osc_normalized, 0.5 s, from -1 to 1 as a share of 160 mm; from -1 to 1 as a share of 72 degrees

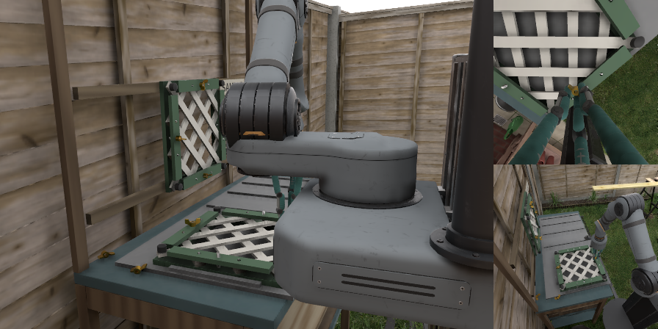R 258 -347 109, 1 0 -100, -8 -100 0, 17. Base. Camera 27 612 476, 32 -92 -22, -94 -33 -1

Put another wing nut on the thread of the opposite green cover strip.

[-0.160, -0.053, -0.032, -0.004, 0.004, 0.000, 1.00, 0.000, 0.000, 0.000]
